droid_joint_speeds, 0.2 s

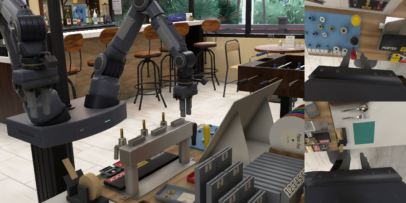R joints 1 15 -22 86 -14 73 -19, 430 -412 312, 0 0 -100, 0 -100 0, 30. L joints -10 33 -20 106 -14 41 3, 447 257 138, 0 0 -100, 0 -100 0, 30. Torso joints 573. Base. Camera 1292 -951 579, -63 74 -25, 77 64 -4

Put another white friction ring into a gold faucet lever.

[0.00, 0.00, 0.00, 0.00, 0.00, 0.00, 0.00, 0.73, 0.82, 0.24, 0.08, -0.39, 0.09, -0.11, -0.76, 0.72, 0.000, 0.000, 0.000, 0.00]
